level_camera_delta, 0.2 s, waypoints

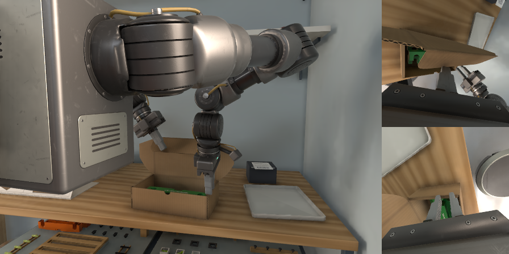R 59 271 749, 4 97 24, -30 25 -92, 20. L -102 163 875, 53 83 -19, 79 -56 -24, 0. Base. Camera 365, 0 10 99, 100 0 0

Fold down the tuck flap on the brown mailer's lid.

R501504500500500500501 L501506501500500501500
